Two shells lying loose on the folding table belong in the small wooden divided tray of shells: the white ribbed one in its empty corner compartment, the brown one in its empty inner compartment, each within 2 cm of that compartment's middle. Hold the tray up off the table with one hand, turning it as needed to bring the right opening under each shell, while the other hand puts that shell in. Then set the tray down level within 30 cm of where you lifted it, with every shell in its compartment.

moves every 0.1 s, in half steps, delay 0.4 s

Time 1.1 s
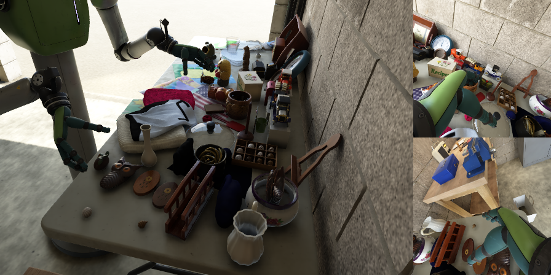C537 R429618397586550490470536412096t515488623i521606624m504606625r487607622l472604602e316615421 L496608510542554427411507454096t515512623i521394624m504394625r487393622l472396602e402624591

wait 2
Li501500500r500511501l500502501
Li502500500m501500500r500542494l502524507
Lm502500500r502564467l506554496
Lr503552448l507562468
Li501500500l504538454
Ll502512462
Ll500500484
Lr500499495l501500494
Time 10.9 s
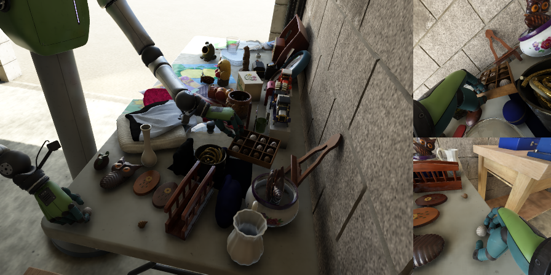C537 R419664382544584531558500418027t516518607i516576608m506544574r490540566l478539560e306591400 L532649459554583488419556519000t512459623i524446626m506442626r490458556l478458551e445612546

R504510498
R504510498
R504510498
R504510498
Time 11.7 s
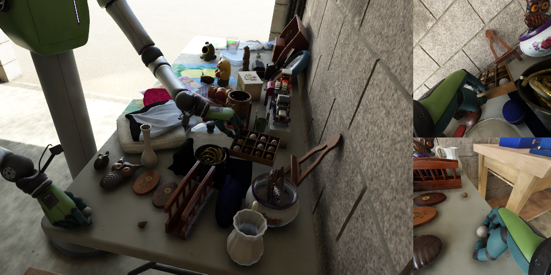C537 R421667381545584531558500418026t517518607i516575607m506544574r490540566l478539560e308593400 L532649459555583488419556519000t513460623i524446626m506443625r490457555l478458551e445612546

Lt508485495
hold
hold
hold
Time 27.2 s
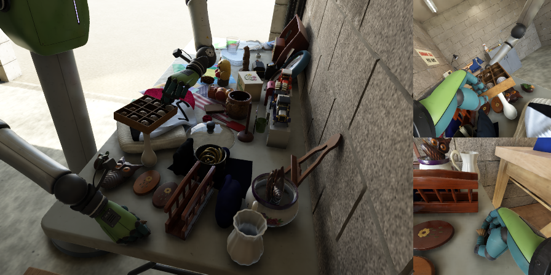C537 R462667372539584539571500430009t517528606i518560607m507543570r490541562l478539556e354596403 L471615453463583458535554576000t515460624i525445626m507445625r490457555l478458551e482538553

R495430496 L484498516497502490500e501502531
R497412495500496500500 L489498513498502492500e500502525
R499396498500492500500 Le500500512
R502382499500490500500
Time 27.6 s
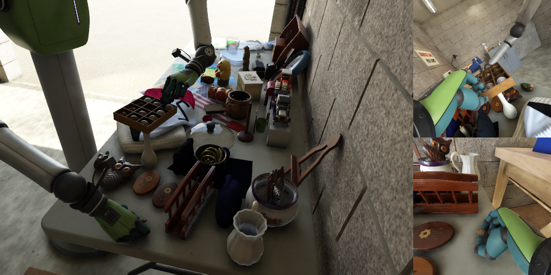C537 R462666372538584539571500430008t517528606i518559608m507543570r490541562l478539556e352595402 L471615453465583458535554576000t516460624i525445626m507445625r490457555l478458551e482537555

R503378501501490502500
R505376504503488501500
R503376510502486499500
R500380525500486500500e492452477
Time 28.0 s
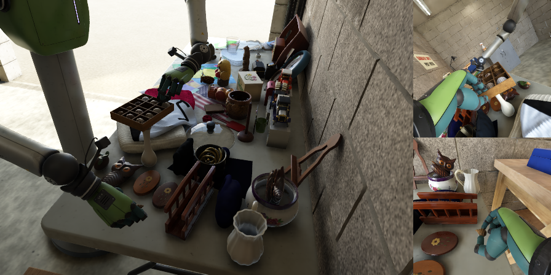C537 R461646371538584539573499432008t517528606i518559608m507543570r490541562l478539556e346588395 L468615456470585457540552576000t515460624i525445626m507445625r490457555l478458551e482537559

R497392552500486500500e487456480
R493416579500488500500
R488442603500490500500
R486464620502490499500
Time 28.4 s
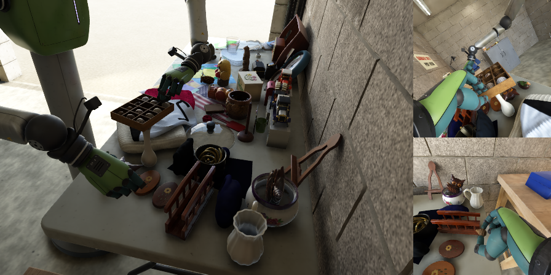C537 R461619372534584543579500438008t517528606i518559608m507543570r490541562l478539556e343578389 L468615456470585457540552575000t515460624i525445626m507445625r490457555l478458551e482537559

R484482625503490501500
R484490625501490502500t500501499i501497498
R484490628500492500500
R484492625502492499500
